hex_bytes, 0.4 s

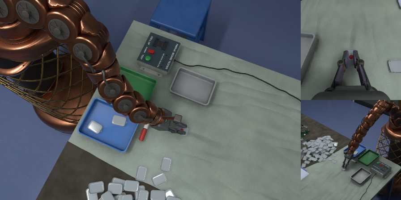R 112 879 173, 73 66 -18, -24 0 -97, 13. Camera 910, -1 95 31, 100 1 0

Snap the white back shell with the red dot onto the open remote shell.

8147FF7E17F88027F2DD0
